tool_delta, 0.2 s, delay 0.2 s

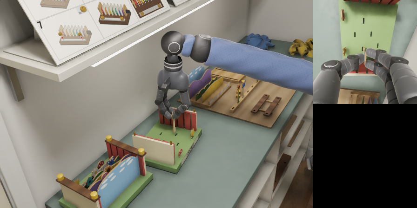R 11 651 998, -4 100 2, -89 -5 45, 0, tips 0 -11 176, 15 11 178, -15 10 178. Base. Camera 1595, -4 52 85, 100 7 0

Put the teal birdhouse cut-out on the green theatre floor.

R493495506498503500500t500510496i500492497m500492497 B500500500
